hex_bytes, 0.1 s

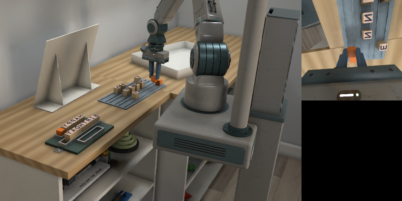R 51 641 1733, 0 100 0, -85 0 52, 21. Base. Camera 1505, 2 40 92, 100 -5 0

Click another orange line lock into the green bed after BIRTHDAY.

90D7EE77A800800800E23800800800
